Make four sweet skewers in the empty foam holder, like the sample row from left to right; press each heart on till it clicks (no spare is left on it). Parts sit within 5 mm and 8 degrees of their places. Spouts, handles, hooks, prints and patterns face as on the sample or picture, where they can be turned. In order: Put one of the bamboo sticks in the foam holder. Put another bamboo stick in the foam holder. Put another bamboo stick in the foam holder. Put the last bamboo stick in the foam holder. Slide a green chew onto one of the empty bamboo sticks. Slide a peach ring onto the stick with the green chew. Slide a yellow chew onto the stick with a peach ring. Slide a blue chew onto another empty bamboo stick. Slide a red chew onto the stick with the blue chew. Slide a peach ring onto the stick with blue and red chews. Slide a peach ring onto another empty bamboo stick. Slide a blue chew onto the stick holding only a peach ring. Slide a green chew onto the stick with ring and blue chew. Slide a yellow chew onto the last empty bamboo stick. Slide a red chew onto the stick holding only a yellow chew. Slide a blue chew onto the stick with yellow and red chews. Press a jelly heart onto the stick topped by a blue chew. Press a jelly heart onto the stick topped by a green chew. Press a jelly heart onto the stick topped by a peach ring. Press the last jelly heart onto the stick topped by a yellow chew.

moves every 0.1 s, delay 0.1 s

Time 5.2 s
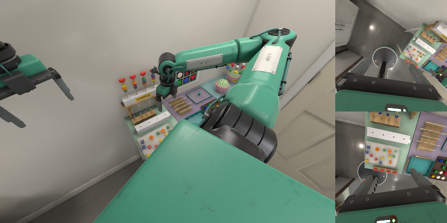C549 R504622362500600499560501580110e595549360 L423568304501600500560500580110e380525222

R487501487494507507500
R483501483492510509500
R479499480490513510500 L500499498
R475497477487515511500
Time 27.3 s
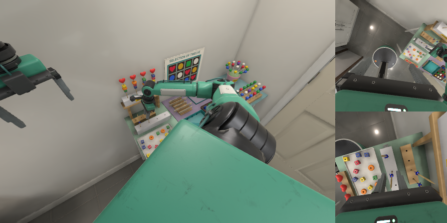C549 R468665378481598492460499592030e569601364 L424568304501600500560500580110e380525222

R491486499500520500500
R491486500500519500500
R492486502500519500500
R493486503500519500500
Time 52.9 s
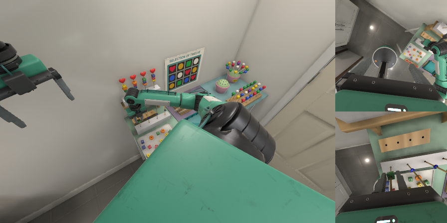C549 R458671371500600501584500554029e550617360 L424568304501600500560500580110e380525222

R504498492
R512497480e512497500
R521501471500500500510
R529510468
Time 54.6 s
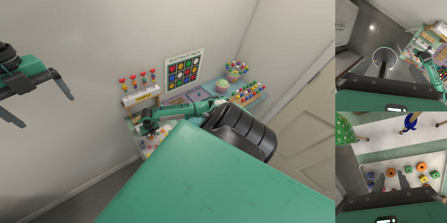C549 R476693355500600500584500554039e567620354 L424568304501600500560500580110e380525222

R501506499
R500504499
hold
hold
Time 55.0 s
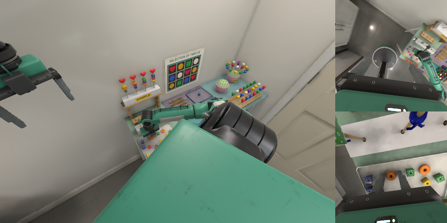C549 R476696355500600500584500554039e567621353 L424568304501600500560500580110e380525222

R500499499500500500487
hold
hold
hold
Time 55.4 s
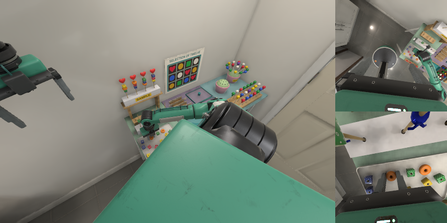C549 R476696355500600500584500554027e567621353 L424568304501600500560500580110e380525222

R501496498
R501484498
R500470500
R496457504
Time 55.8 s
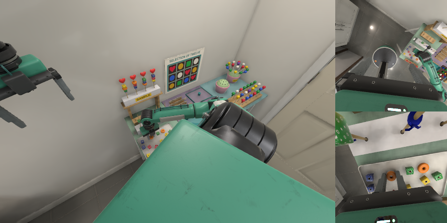C549 R476690355500600500584500554027e568618354 L424569304501600500560500580110e380525222

R491450507
R487448510
R483448514
R480449516e479489514
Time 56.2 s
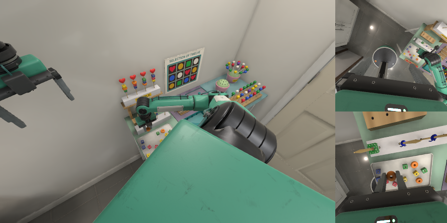C549 R471669360500600500584500554027e564613360 L424569304501600500560500580110e380525222

R479451517
R477453519
R476457520
R480465517
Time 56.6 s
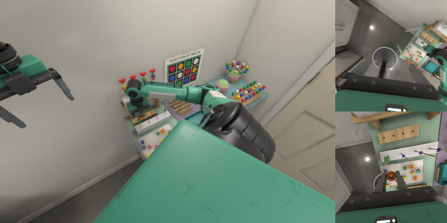C549 R461649368500600500584500554027e553609365 L424569304501600500560500580110e380525222

R486475512
R493487505
R498495500
hold
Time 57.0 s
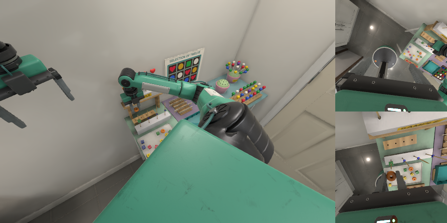C549 R458643371500600500584500554027e548608366 L424569304501600500560500580110e380525222

hold
R500510499
R500520500
R501523499
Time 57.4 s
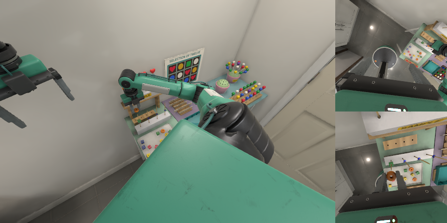C549 R458647372500600500584500554027e549609365 L424569304501600500560500580110e380525222

R501518499
R500515499501500501500
R500515498
R500522498
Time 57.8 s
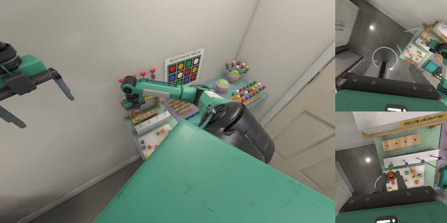C549 R458655372499600501584500554027e550612364 L424569304501600500560500580110e380525222

R499529498
R499528498
R500521498
R501511498500500500500
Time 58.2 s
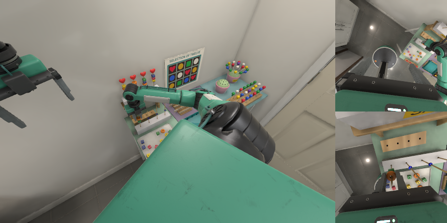C549 R457666371499600501584500554027e550615361 L424569304501600500560500580110e380525222

hold
hold
hold
R500499499500500500512
hold
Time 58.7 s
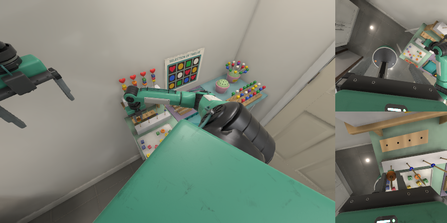C549 R457667371499600500584500554027e550616361 L424569304501600500560500580110e380525222

hold
R500498499
R501498497
R507498489
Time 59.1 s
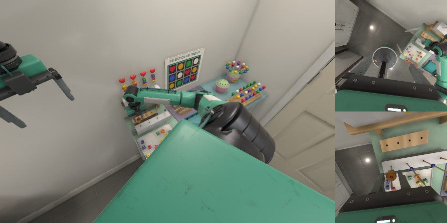C549 R457667371499600500584500554039e550616361 L424569304501600500560500580110e380525222

R514498478500500500490
R523499469
R530502466500499500500
R536511471500496500500
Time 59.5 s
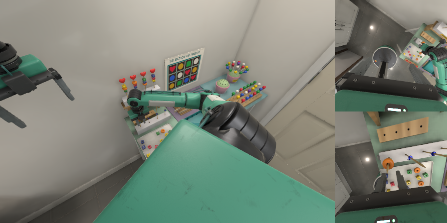C549 R466667360499600501584500554029e560615360 L424569304501600500560500580110e380525222

R539519478500494500500
R541523483500493500500e536483498
R541524484500492500500
R540525484500493499500
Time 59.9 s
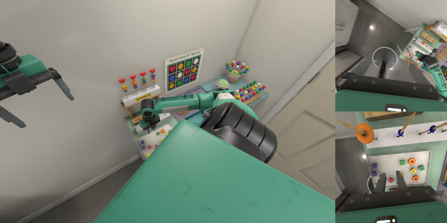C549 R483676353499600501578500563029e575608358 L424568304501600500560500580110e380525222

R536525485500493499500
R525523489500494500500 L500499498
R514519492500496500500
R506511496
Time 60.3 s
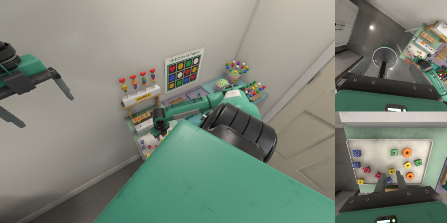C549 R494686348499600500572500569029e582604357 L423568304501600500560500580110e379525222

hold
R500500499
hold
R500500499
R500506499500499500500
